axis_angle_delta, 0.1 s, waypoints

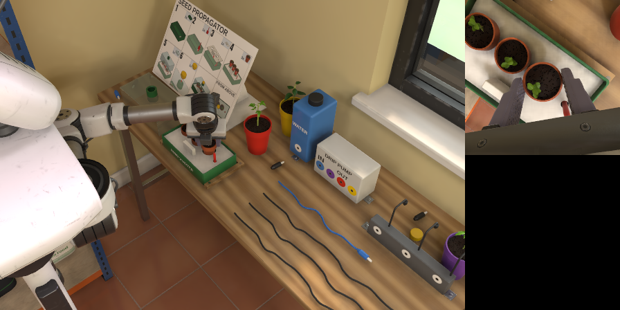R 685 244 83, 19 29 -94, 79 -62 -2, 47. Base. Camera 135 -712 1217, 37 56 -74, 82 -57 -2

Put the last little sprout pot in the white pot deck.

position: 0.0 -0.1 -1.5; rotation: -0.38 -0.89 -0.26 0.1; gripper: 4.5
base: -0.1 0.0 0.0
